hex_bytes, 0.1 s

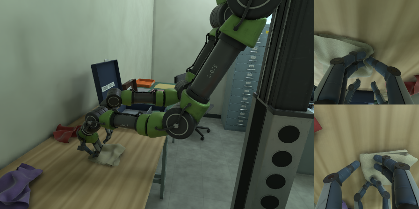R -262 487 889, -2 100 -4, 98 1 -18, 32, tips 0 -25 146, 12 24 147, -12 24 147. L -274 512 795, 6 95 30, -98 0 18, 0, tips 0 6 144, 12 -9 143, -12 -7 145. Base. Camera 1356, 1 31 95, 100 -5 0

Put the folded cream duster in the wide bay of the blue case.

7F67F9838800800800BFE800800800800800800800800800800800800800800800FFF800800800800800800800800800800800800
